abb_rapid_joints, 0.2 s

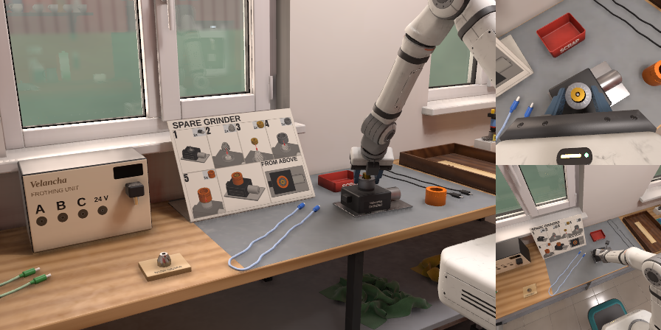R joints -4 36 117 -102 20 -48, 642 -39 90, 51 -30 -80, -51 -86 -1, 48. Torso joints 487. Base. Camera -434 893 525, 86 -44 -27, -46 -89 -2
MoveAbsJ [-3.5,35.7,117.0,-101.9,19.9,-48.4], vmax, fine, tool0;
g_MoveTo 48.4;
Set_torso [487.3];
Set_base [0.0,0.0,0.0];

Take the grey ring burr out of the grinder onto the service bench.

MoveAbsJ [-3.5,34.9,117.0,-100.2,19.8,-50.2], vmax, fine, tool0;
g_MoveTo 37.7;
Set_base [0.1,0.0,0.0];
